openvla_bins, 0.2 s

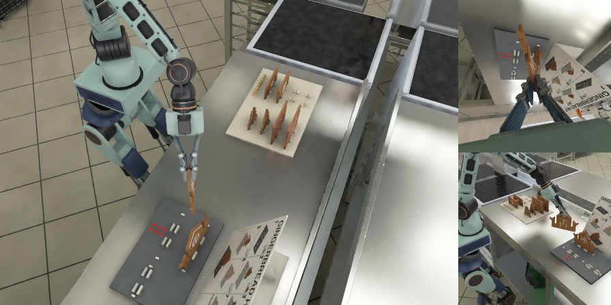R -110 58 1006, 3 94 33, 100 -5 3, 7. Base. Camera 1092, 0 -57 -82

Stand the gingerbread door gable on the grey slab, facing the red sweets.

111 151 122 127 145 153 0 128 128 128
